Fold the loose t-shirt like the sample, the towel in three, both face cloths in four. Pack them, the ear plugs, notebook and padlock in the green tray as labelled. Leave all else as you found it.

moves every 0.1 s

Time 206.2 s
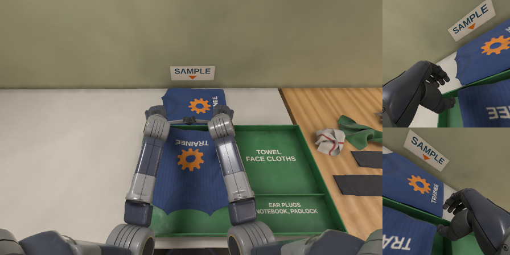C552 R531652376506596527521472594038t515521624i521573625m504574625r488574621l472576610e538629262 L473652376495596528521528406038t515479624i521427625m504426625r487426622l472424609e467629262 E500552

R506477492505504498500 L495477492505495502500
R506478490505505499500 L494478491505496501500
R507478489505505499500 L493478489505496501500
R508478487505504499500 L492477486505496501500
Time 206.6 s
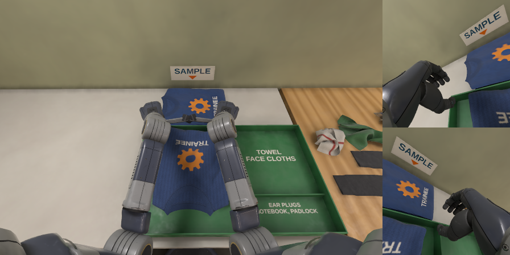C552 R534642372510594534527465589038t515521624i521573625m504574625r488574621l472576610e539630259 L470642373491593535527536411038t515479624i521427625m504426625r487426622l472424609e466630258 E500552

R508478486505504499500 L493478485505496501500
R507482487504503499500 L494483487504497501500
R505487489503502499500 L495488490503498501500
R502494494 L497493494
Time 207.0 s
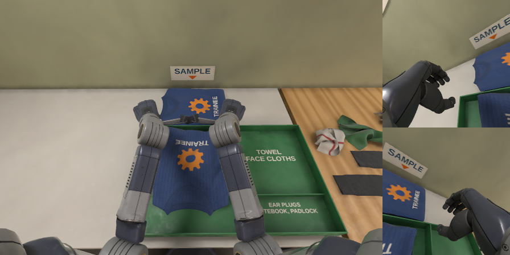C552 R537634367513591539531459586038t515521624i521573625m504574625r488574621l472576610e542631255 L467634368488591540530542414038t515479624i521427625m504426625r487426622l472424609e463632255 E500552

hold
hold
hold
hold
